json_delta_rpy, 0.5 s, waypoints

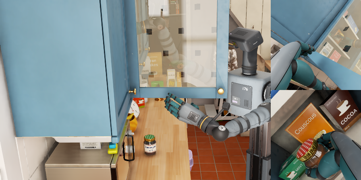R 622 -359 714, 99 2 -16, 2 -100 1, 61, tips 15 9 124, 21 84 125, 4 85 125, -13 87 121, -28 85 109. L 574 22 450, -43 -90 10, -81 34 -47, 96, tips 15 12 123, 21 -106 124, 4 -106 125, -13 -107 122, -28 -104 102. Camera 1573 996 955, -59 -75 -31, -77 63 -6

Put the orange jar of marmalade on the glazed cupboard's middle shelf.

{"right": {"position": {"x": -0.8, "y": 0.2, "z": -1.2}, "rotation": {"roll": 0.0, "pitch": 0.1, "yaw": 0.0}, "grip": 0.66, "thumb": {"thumb_x": 0.1, "thumb_y": -1.1, "thumb_z": 0.0}, "index": {"index_x": 0.0, "index_y": 1.1, "index_z": 0.0}, "middle": {"middle_x": 0.0, "middle_y": 1.1, "middle_z": 0.0}, "ring": {"ring_x": 0.0, "ring_y": 1.0, "ring_z": 0.0}, "little": {"little_x": 0.1, "little_y": 1.0, "little_z": 0.0}}, "left": {"position": {"x": -0.3, "y": 0.2, "z": 0.2}}}
